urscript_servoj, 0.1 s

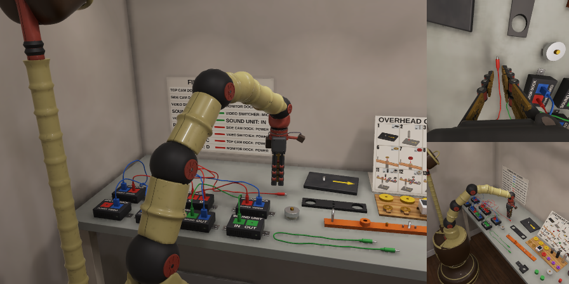R joints 12 25 13 77 1 66 -118, 681 -133 891, 0 1 -100, -96 -28 0, 21. Torso joints 21. Base. Camera -564 -446 1489, 86 40 -33, 41 -91 -4
servoj([0.2074, 0.4432, 0.2184, 1.3354, 0.0109, 1.1433, -2.0618])
rq_move(215)
set_torso([0.021])
set_base([0.000, 0.000, 0.0000])

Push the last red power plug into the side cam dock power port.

servoj([0.2078, 0.4498, 0.2482, 1.3602, 0.0105, 1.0775, -2.0623])
